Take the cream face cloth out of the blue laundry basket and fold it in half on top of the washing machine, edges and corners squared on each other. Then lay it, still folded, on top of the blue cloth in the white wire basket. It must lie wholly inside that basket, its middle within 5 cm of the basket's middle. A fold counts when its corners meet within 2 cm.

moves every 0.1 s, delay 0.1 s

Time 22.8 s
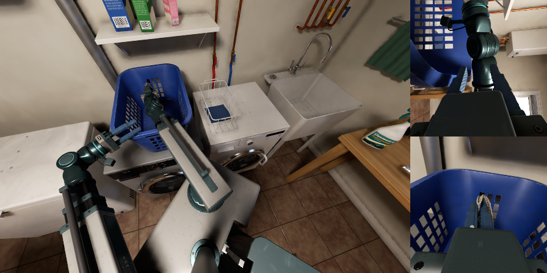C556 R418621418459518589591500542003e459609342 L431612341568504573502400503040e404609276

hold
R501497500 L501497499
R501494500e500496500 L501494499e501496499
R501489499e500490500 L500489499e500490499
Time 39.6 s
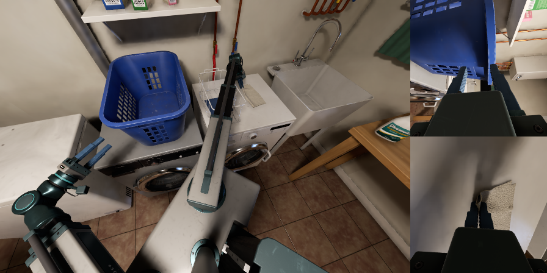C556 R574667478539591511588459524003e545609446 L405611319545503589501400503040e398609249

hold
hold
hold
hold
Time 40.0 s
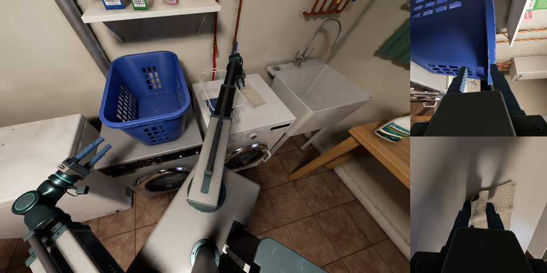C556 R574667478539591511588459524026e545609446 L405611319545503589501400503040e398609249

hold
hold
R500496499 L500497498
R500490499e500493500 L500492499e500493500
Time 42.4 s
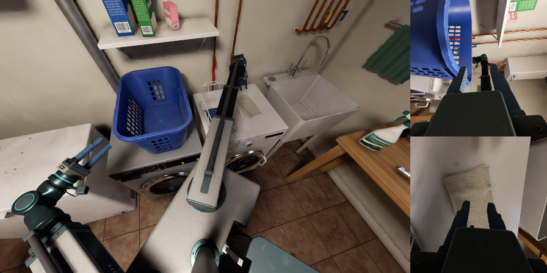C556 R579668473535593508593464504037e550609444 L405611319545503589501400503040e398609249

R519503476505526508506
R517503476505526508500 L500499499
R517502476505526508500
R516502476504526508500
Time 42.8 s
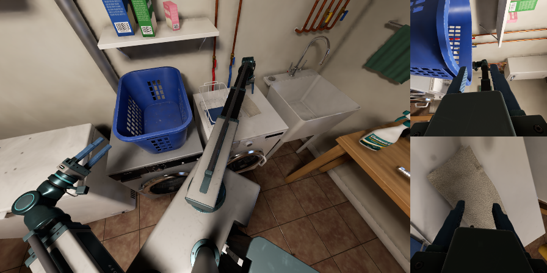C556 R586670463526596504591477466048e561609438 L405611319545503589501400503040e398609249

R516501476504526508500
R515501476503526507500
R514500476503526507503
R514500477503526507500
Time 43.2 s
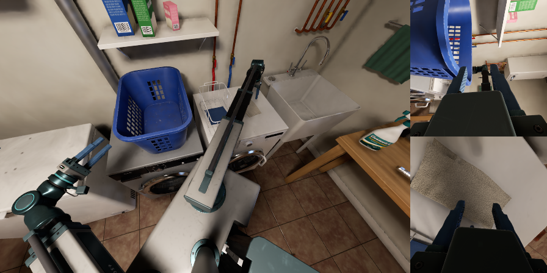C556 R593671454516599501574488434048e572609431 L405611319545503589501400503040e398609249

R513500477503526508500
R513500476502526508500
R511499477501525507500
R509498481501522506500
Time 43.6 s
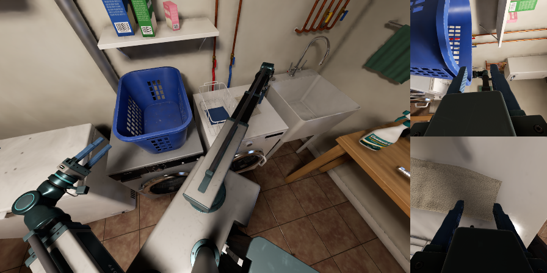C556 R599672444505600500544498410051e583609423 L405611319545503589501400503040e398609249

R507498486501516504500
R504498492500509502500
R501498496
hold
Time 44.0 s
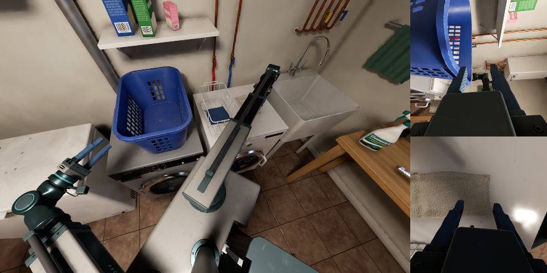C556 R601672440500600500526500403051e588609417 L405611319545503589501400503040e398609249

hold
R494498499500497500485
R489498498500495500500
R486498497500494500500
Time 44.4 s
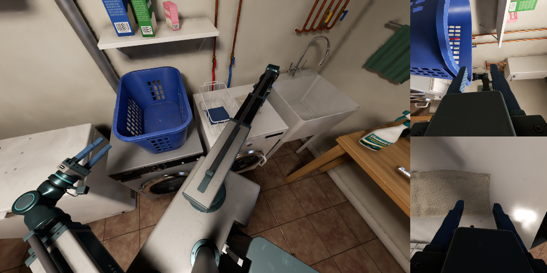C556 R599672440500600500528500404051e588609417 L405611319545503589501400503040e398609249

R487498497500495501500
R492498498500497501500
R497498499
hold
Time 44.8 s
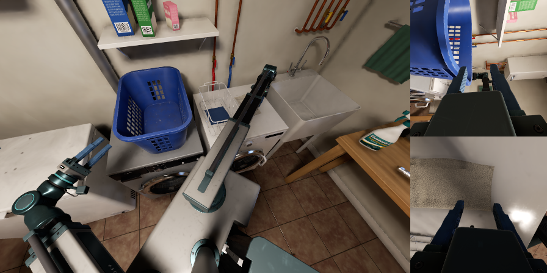C556 R595672439500600500534500406051e584609416 L405611319545503589501400503040e398609249

hold
hold
hold
R500500499 L500501499
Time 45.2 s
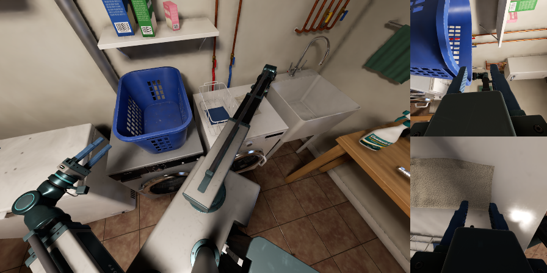C556 R595672439499600500534500406036e584609416 L405611319545503589501400503040e398609249

R500506499e499508500 L500507499e500508500
R500514499e499516500 L500516499e500516500
R499522499e499521500 L500523499e500521500
R499527499e499523500 L500528499e500523500
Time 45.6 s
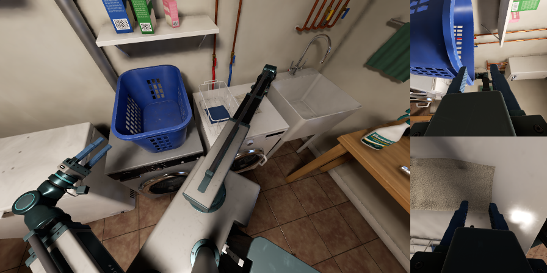C556 R595672439500600500534500406036e584608417 L405612319545504589501400503040e398608249

R500527499e499523500 L500527499e500523500
R500528499e500523500 L499526499e500523500
R500527499e500523500 L499525499e500523500
R500524499e500523500 L500522498e500523500
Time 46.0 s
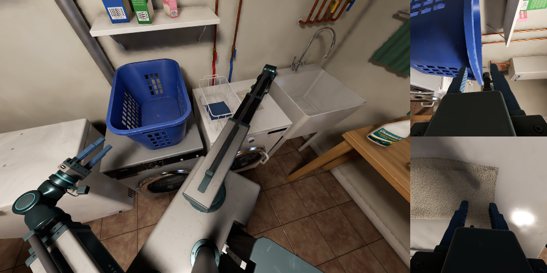C556 R595672439499600500534500406036e584608416 L405612319545505589502400504040e398608249

R500517500e500519500 L500514498e500519500
hold
hold
hold
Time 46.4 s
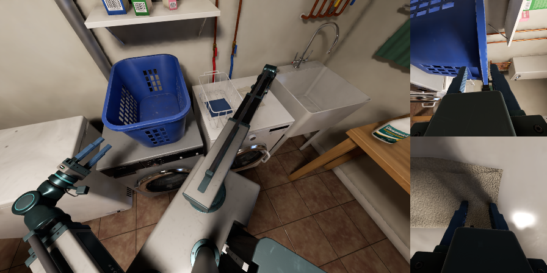C556 R595672439499600500534500406036e584609417 L405611319545503589501400503040e398609249

hold
hold
hold
R500499499 L500500499
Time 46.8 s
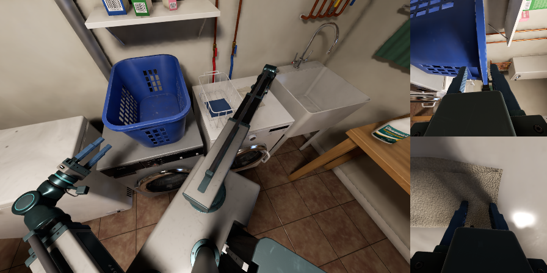C556 R595672439499600500534500406036e584609417 L405611319545503589501400503040e398609249

R500500499 L500501499
R500501499 L500502499
R500501499 L500502499
R500502499 L500503499
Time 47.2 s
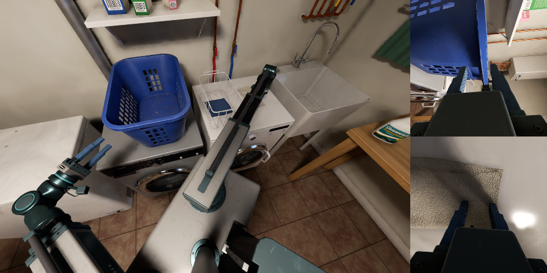C556 R595672439499600500534500406036e584609417 L406611319545503589501400503040e398609249

R499502499 L499504499
R499503499 L499504499
R500503499 L499504499
R500498499e500500500 L500499500e500500500
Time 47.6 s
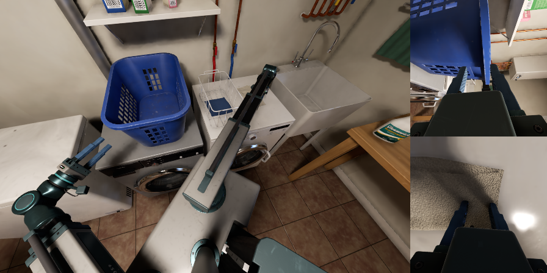C556 R596672439500600500534500406036e584609417 L405611319545503589501400503040e398609250

hold
hold
hold
hold
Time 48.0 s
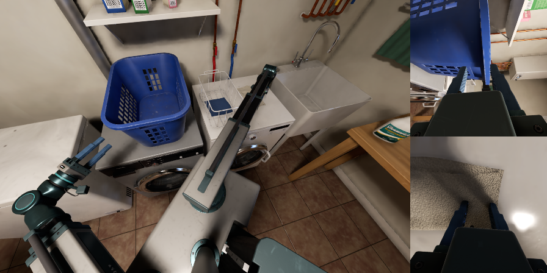C556 R595672439500600500534500406036e584609417 L405612319545503589501400503040e398609250

R500499500500500500490
R500499500500500500490
R500498499500500500490 L500499499
hold
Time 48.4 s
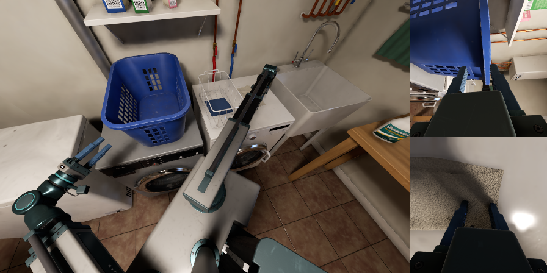C556 R596672439500600499534499406035e584609417 L405611319545503589501400503040e398609250

R500498500501500500490 L500499499
R500498500501500500490
R500498500500500500490
R500499500500500500490
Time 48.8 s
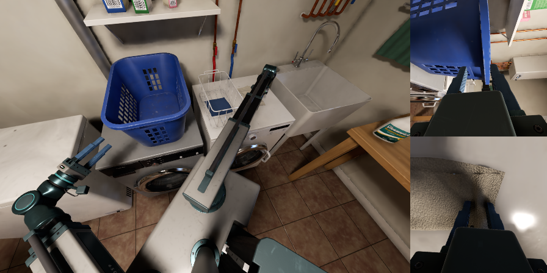C556 R596672439500600500534500406026e584609417 L405611319545503589501400503040e398609250

R500498500500500500490
R500498500501500500492
R500498500501500500492
R500498500500500500494
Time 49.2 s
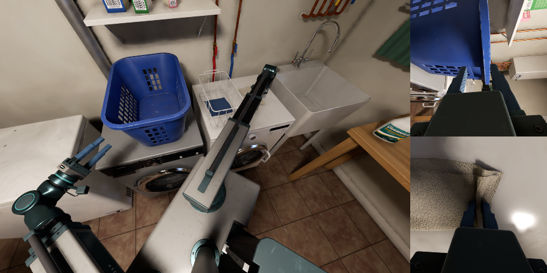C556 R596672439500600500534500406008e584609417 L405611319545503589501400503040e398609250

hold
hold
hold
hold
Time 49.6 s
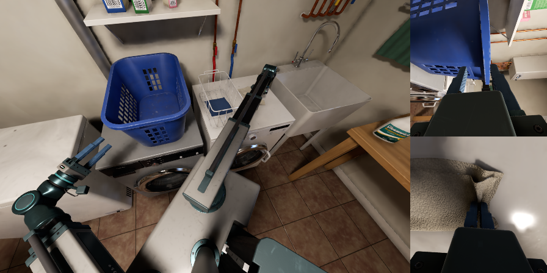C556 R596672439500600499534499406004e584609417 L405611319545503589501400503040e398609250

hold
hold
hold
hold
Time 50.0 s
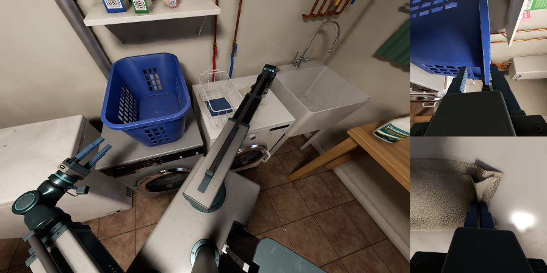C556 R596672439500600499534499406004e584609417 L405611319545503589501400503040e398609250

hold
hold
hold
hold
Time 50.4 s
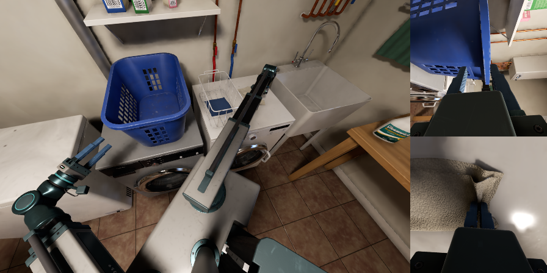C556 R596672439500600499534499406004e584609417 L405611319545503589501400503040e398609250

hold
hold
hold
hold
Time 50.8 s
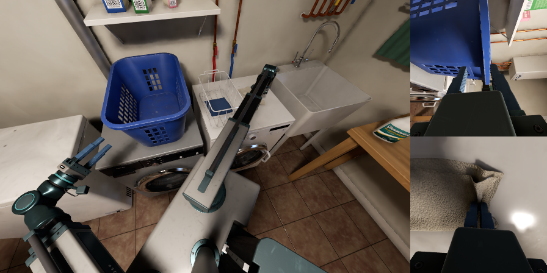C556 R596672439500600499534499406004e584609417 L405611319545503589501400503040e398609250

hold
hold
hold
hold
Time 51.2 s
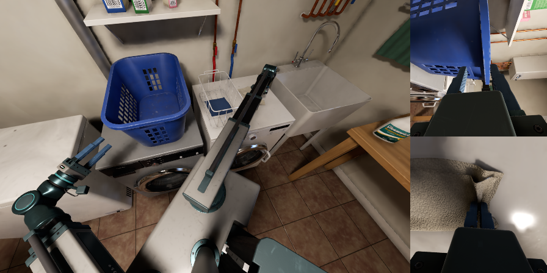C556 R596672439500600499534499406004e584609417 L405611319545503589501400503040e398609250

hold
hold
hold
hold
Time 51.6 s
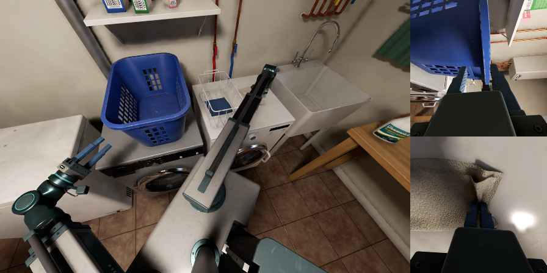C556 R596672439500600499534499406004e584609417 L405611319545503589501400503040e398609250

hold
hold
hold
hold
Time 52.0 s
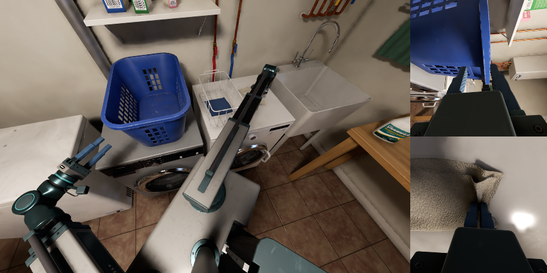C556 R596672439500600499534499406004e584609417 L405611319545503589501400503040e398609250

hold
hold
hold
hold
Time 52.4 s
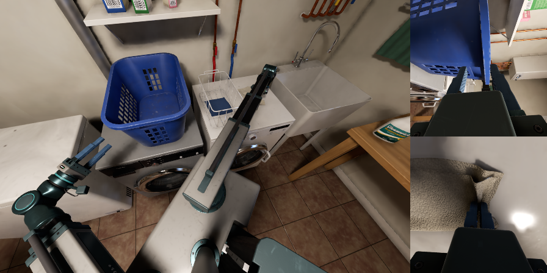C556 R596672439500600499534499406004e584609417 L405611319545503589501400503040e398609250

hold
hold
hold
hold
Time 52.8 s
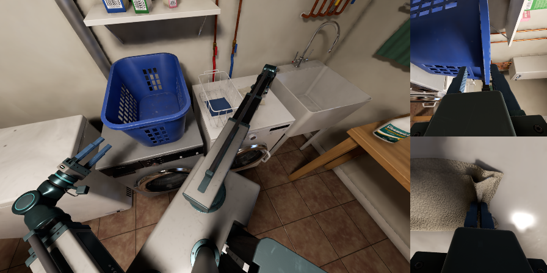C556 R596672439500600499534499406004e584609417 L405611319545503589501400503040e398609250

hold
hold
hold
hold
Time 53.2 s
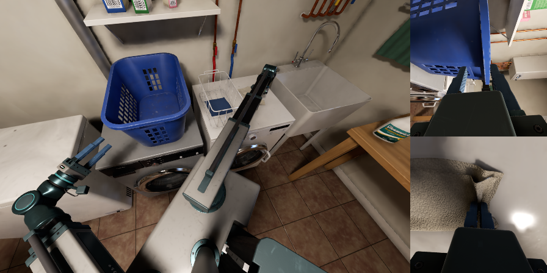C556 R596672439500600499534499406004e584609417 L405611319545503589501400503040e398609250

R499498501507500502500
R499497502514500505500
R498493505520500507500
R497488508524500509500
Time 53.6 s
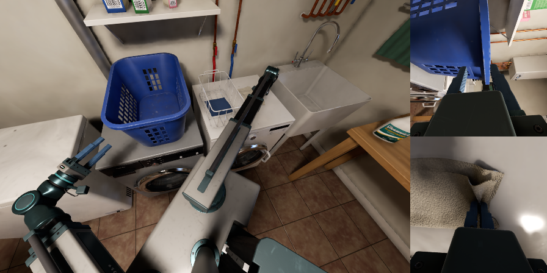C556 R595671440496599511533512406004e585609412 L405611319545503589501400503040e398609250

R495481512527500509495
R494474514528500509500
R493468518527500509500
R492463522527500510500
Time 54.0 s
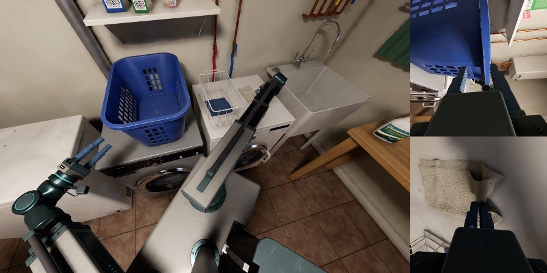C556 R593664445484587547529549418003e589609396 L405611319545503589501400503040e398609249

R490458526527500510500
R489453529527500510500
R488449532527500509500
R487445534527500509500
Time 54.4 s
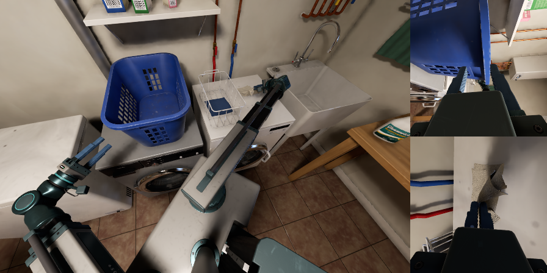C556 R589647457473560575520580443003e591609389 L405611319545503589501400503040e398609249

R486442535527500509500
R487439533528501510500
R491436522528502509500
R494435509528502509500
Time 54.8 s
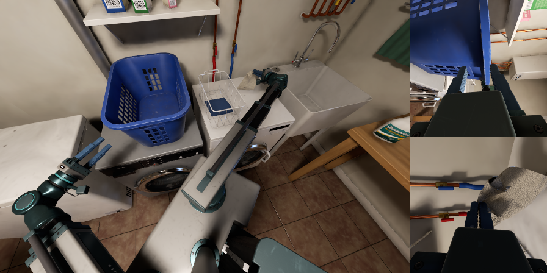C556 R584625470469524592508597477003e590609392 L405611319545503589501400503040e398609249

R491434500528502509500
R484434497528503509500
R474435495528503508500
R465438493527503508500
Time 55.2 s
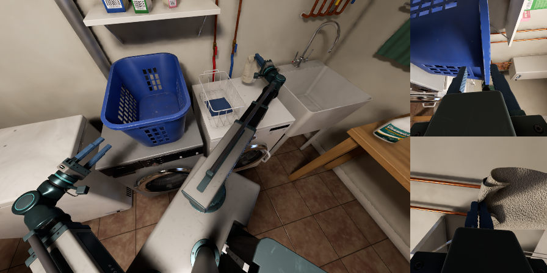C556 R580599471472484595495599515003e585609391 L405611319545503589501400503040e398609249

R452451492522502506500
R441467491515501504500
R433481488508500502500
R431491485
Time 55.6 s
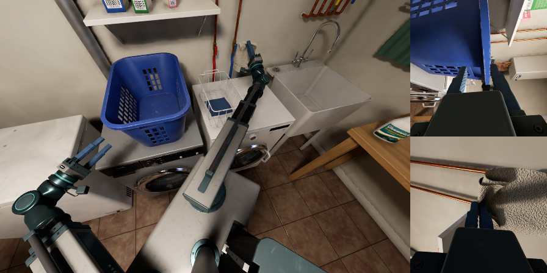C556 R560583468477458588489591541003e566609391 L405611319545503589501400503040e398609249

R431496482
R434498480
R445499481
R459499484
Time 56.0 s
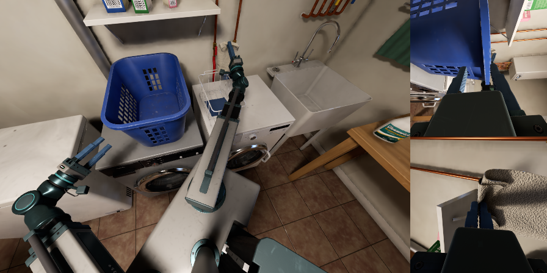C556 R532582461477456587488590542003e542609384 L405611319545503589501400503040e398609249

R478499491
hold
R499498499
R500498499
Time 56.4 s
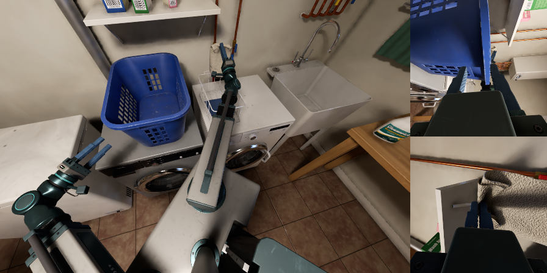C556 R524582458477457587488590542003e533609379 L405611319545503589501400503040e398609249

hold
hold
hold
hold
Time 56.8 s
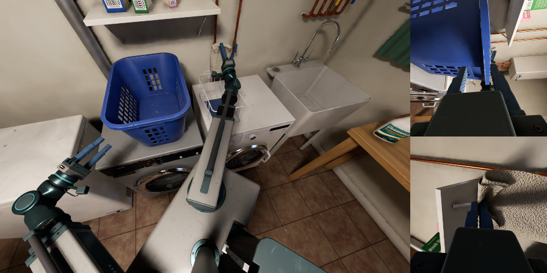C556 R524582458477457587488590542003e533609379 L405611319545503589501400503040e398609249

hold
hold
hold
hold
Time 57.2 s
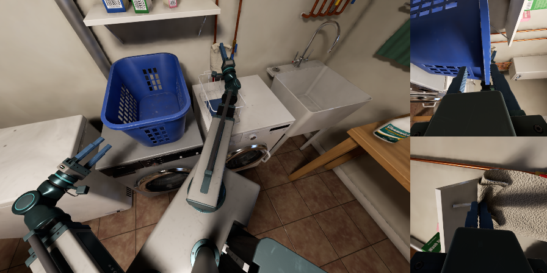C556 R524582458477457587488590542003e533609379 L405611319545503589501400503040e398609249

hold
hold
hold
hold
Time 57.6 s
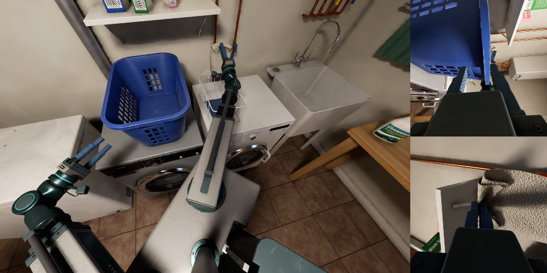C556 R524582458477457587488590542003e533609379 L405611319545503589501400503040e398609249

hold
hold
hold
hold
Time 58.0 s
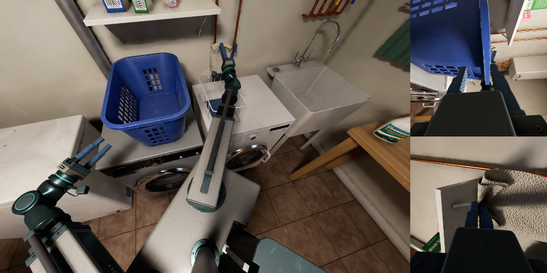C556 R524582458477457587488590542003e533609379 L405611319545503589501400503040e398609249

hold
hold
hold
hold
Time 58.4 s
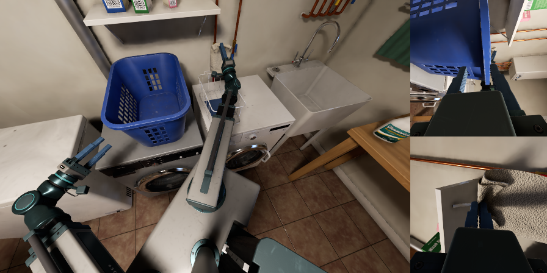C556 R524582458477457587488590542003e533609379 L405611319545503589501400503040e398609249

hold
hold
hold
hold
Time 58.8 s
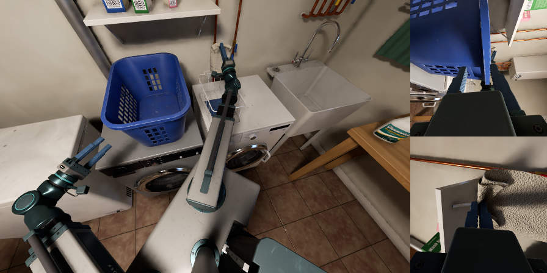C556 R524582458477457587488590542003e533609379 L405611319545503589501400503040e398609249

hold
hold
hold
hold
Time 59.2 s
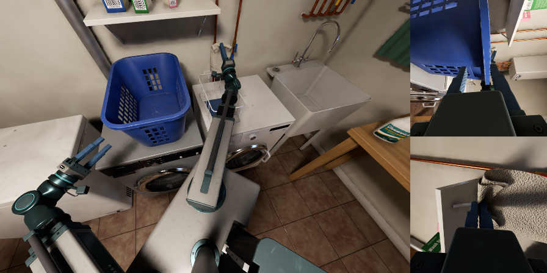C556 R524582458477457587488590542003e533609379 L405611319545503589501400503040e398609249

hold
R491501496499500499500
R484506495496500498500
R486519498490500497500
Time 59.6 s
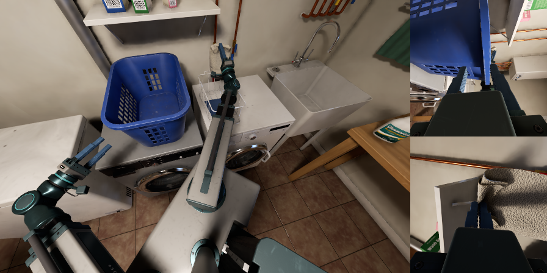C556 R522583458476458587489591541003e532609379 L405611319545503589501400503040e398609249

R493532504484500496500
R498539507481500495500
R499541508480500494500
R499543507480500494500
